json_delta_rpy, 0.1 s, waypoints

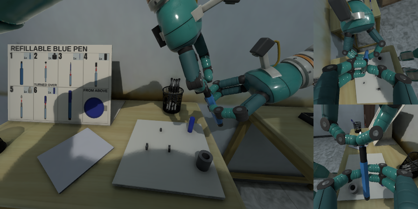R 424 -83 158, 2 85 -52, 100 -2 1, 9, tips 0 -15 130, 12 11 129, -12 11 130. L 419 -63 211, 10 -50 -86, -95 20 -23, 0, tips 0 10 129, 12 -7 130, -12 -8 131. Base. Head 6 32. Camera 197 9 296, 85 9 -52, 10 -99 0

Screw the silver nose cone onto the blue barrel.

{"right": {"position": {"x": -0.1, "y": -0.6, "z": 0.2}, "rotation": {"roll": 0.5, "pitch": 0.1, "yaw": 0.0}, "grip": 0.00, "thumb": {"thumb_x": 0.0, "thumb_y": 8.4, "thumb_z": -4.6}, "index": {"index_x": 0.0, "index_y": -7.3, "index_z": -4.0}, "middle": {"middle_x": 0.0, "middle_y": -6.0, "middle_z": -2.9}}, "left": {"position": {"x": 1.3, "y": 1.1, "z": -0.9}, "rotation": {"roll": 6.7, "pitch": -19.2, "yaw": -38.9}, "thumb": {"thumb_x": 0.0, "thumb_y": -1.6, "thumb_z": -0.9}, "index": {"index_x": 0.0, "index_y": 0.5, "index_z": -0.2}, "middle": {"middle_x": 0.0, "middle_y": 2.3, "middle_z": -1.0}}, "base": {"forward": 0.3, "left": -0.3, "turn_left": 0.0}, "head": {"pan": 0.0, "tilt": -0.2}}
